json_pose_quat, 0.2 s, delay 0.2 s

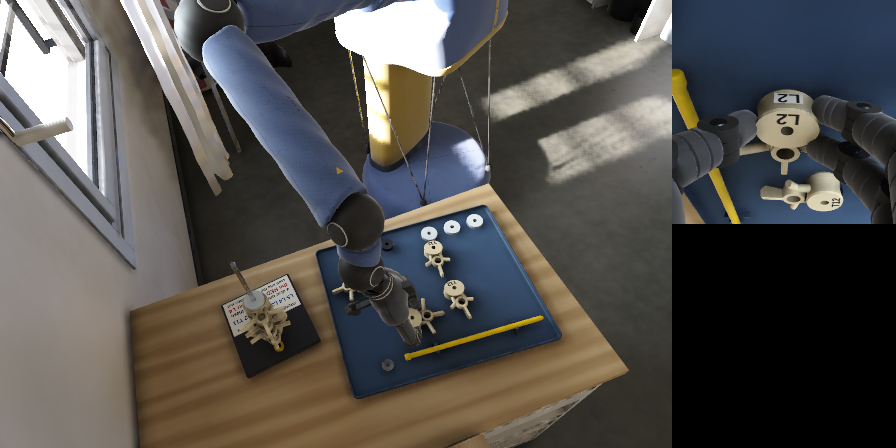R 520 -824 32, 21 27 -94, -79 62 0, 35, tips 0 -30 176, 15 29 178, -15 28 178. Base. Camera 742 -1154 935, -46 37 -81, 74 67 -11
{"arm": {"position": [0.520, -0.824, 0.032], "rotation": [0.158, -0.431, 0.885, 0.075], "gripper": 0.035, "thumb": [0.000, -0.030, 0.176], "index": [0.015, 0.029, 0.178], "middle": [-0.015, 0.028, 0.178]}, "base": [0.000, 0.000, 0.000]}

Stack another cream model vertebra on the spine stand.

{"arm": {"position": [0.520, -0.825, 0.049], "gripper": 0.021, "thumb": [0.000, -0.020, 0.173], "index": [0.015, 0.020, 0.176], "middle": [-0.015, 0.020, 0.176]}}
